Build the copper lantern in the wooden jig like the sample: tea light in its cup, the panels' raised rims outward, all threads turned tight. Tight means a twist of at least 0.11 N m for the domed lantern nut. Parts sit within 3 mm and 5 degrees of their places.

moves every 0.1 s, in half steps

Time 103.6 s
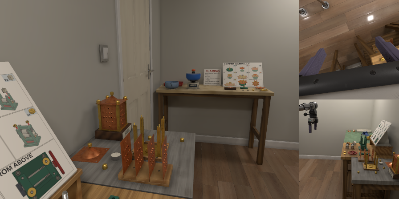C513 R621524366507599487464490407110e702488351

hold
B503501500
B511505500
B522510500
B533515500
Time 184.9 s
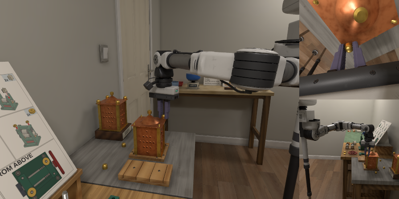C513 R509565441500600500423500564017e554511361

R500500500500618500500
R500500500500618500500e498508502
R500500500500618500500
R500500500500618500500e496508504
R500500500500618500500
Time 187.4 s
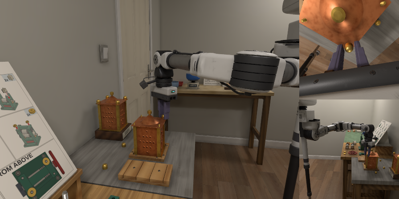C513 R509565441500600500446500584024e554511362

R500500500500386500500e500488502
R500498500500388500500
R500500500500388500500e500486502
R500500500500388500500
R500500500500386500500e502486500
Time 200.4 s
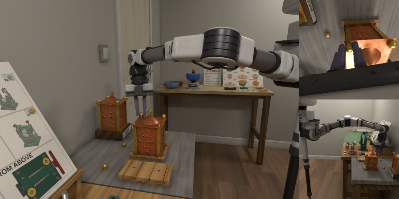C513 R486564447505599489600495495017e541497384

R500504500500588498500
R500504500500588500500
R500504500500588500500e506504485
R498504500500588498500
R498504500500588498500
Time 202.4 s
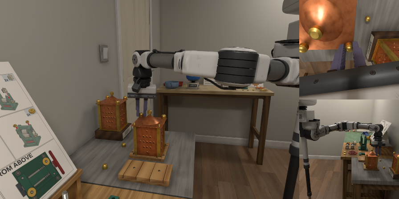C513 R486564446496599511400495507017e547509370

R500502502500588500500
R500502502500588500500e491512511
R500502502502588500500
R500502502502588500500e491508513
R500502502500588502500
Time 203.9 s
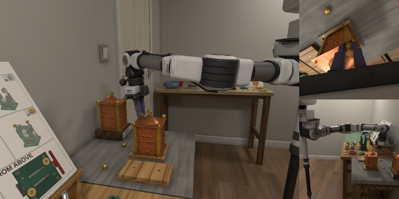C513 R486565447513599499550495586017e540513381

hold
R500502500502498500510
R500502500502498500507
hold
hold
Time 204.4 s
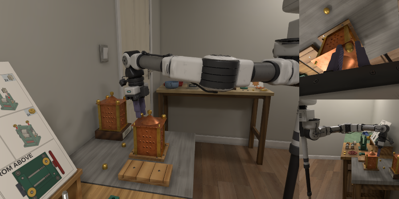C513 R486565447513599499550494587026e540513380

R500498500498492500500
R500498500494452501500
R500500500490408501500e502490498
R500502500486384503500
R500500500486380503500
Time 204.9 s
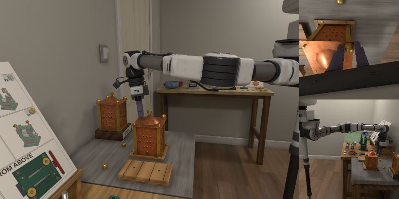C513 R486565447512599499488502599024e541512380

R500498502488380503500e504486496
R500500500488378503500
R500500500488378503500
R500500500488378503500e502488498
R500500500490378503500
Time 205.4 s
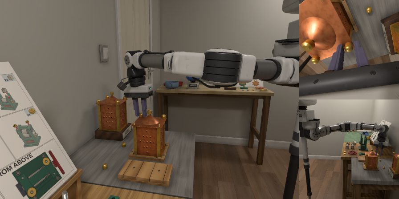C513 R486565447509600499407509537024e541510379

R500500500490378503500e504484496
R500502498490378501500
R500500500490380501500e502478502
R500500500492380503500
R500498500492378503500
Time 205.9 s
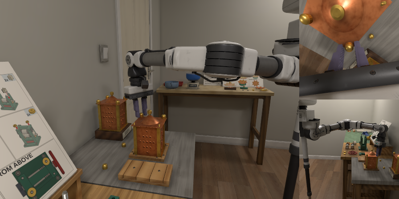C513 R486565447507600500423505436024e542505379

R500500500494378503500e504482498
R500500500494378503500
R500500500494378503500
R500502500494378503500e504482500
R500500500494378503500
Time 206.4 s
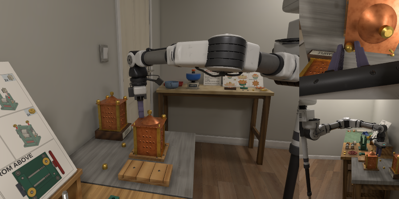C513 R486565447505600500510499400024e543502378

R500498500496378502500e504476502
R500500500498378502500
R500500500498378502500e504478502
R502500500498378502500
R500500500498378502500e504476504
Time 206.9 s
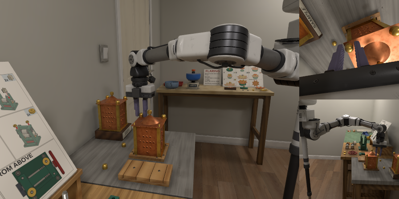C513 R486565447502600500596498471024e544496378

R500500500498378502500
R500500500498386502500e505476506
R500500502500426502500
hold
R500500500
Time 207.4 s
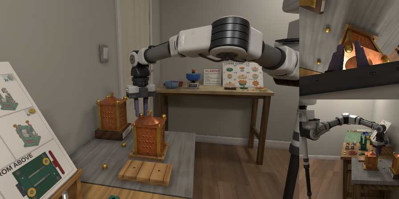C513 R486565447500600500594500535024e545492379

hold
R500500500500500500476
hold
hold
hold
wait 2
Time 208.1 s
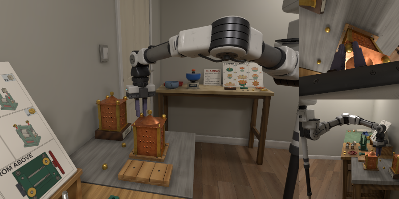C513 R486565447500600500594500535017e545492379

R500500500500508500500
R500500500500546500500e498508498
R500500498500588500500
R500500498500612500500e497518494
R500500498500618500500
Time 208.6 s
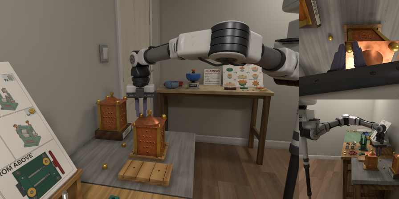C513 R486565447500600500600500495017e545495378

R498500498500618500500e498518496
R498500498500618500500
R498500498500618500500e498518496
R498500498500618500500
R498500498500616502500e500512496
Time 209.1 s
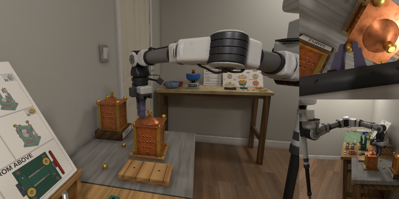C513 R486565447501600500546500411017e544500377

R498500500500616502500
R498500500500618502500e500514496
R498500500500618500500e498510500
R498500500500618500500
R498500500500618500500e500512498
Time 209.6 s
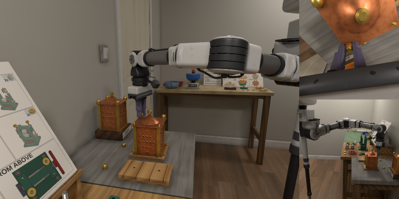C513 R486565446501600500439500421017e544503376

R498500500502618500500
R498500502502618500500e500510498
R500500502502618502500
R500500502500618502500e500508498
R500500502500618502500
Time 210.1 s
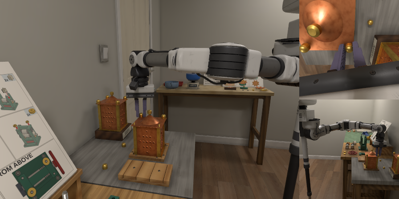C513 R486565446501600500401501513017e543507376

R500500502500618500500e498504502
R500500502500618500500
R500500502500618500500e500504500
R500500500500618500500
R502500500500618500500e500510498
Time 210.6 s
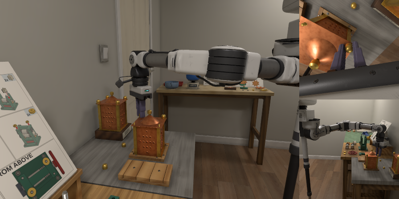C513 R485565446501600500461500592017e543508376

R502500500500618500500
R502500500500618500500e500502500
R502500500500618500500
R502500500500610500500e500502500
R502500500500572500500
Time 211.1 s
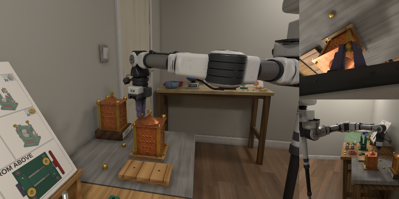C513 R485565447500600500558500581017e543510376

hold
hold
hold
R500500498500500498510
R500500498500500498507
